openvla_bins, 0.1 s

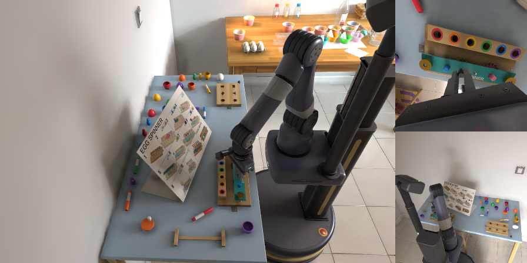R 169 173 1080, 5 71 70, -45 -61 65, 15. Base. Camera 957, -5 -71 -70

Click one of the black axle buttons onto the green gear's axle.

128 128 128 128 128 128 1 128 128 128
